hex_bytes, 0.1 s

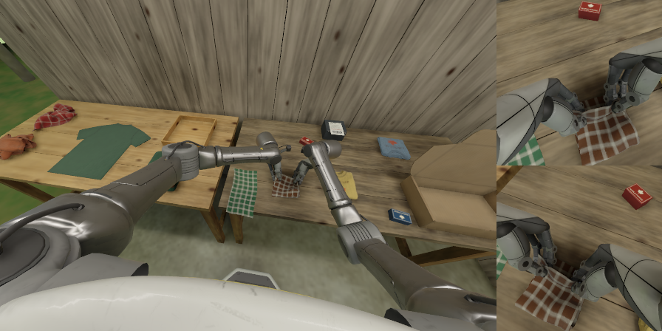R 236 700 456, -42 77 -48, 12 58 81, 0, tips 17 43 134, 26 55 136, 7 56 135, -11 51 132. L 156 700 469, 26 77 -59, -13 -57 -81, 0, tips 18 -45 133, 25 -60 134, 7 -59 134, -12 -56 131. Base. Head 9 52. Camera 732, 0 79 62, 100 0 0

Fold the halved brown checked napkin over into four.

80B8167E2800800800FFF800800800800800800800800800800800800800800800800800800FFF800800800800800800800800800800800800800800800800800
